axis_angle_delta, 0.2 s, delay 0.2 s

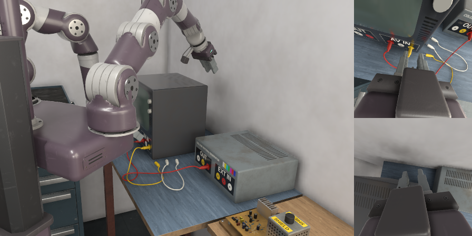R 706 -186 361, 60 -19 -78, -30 -95 0, 27. L 427 2 110, 61 -37 -70, -51 -86 0, 27. Base. Camera -514 -676 585, 83 44 -33, 48 -88 3

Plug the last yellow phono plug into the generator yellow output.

right position: 0.2 -0.2 0.6; rotation: 0.57 0.39 -0.73 0.1
left position: -2.5 -2.2 -0.3; rotation: 0.03 -0.02 1.00 16.3
base: 0.0 0.0 0.0
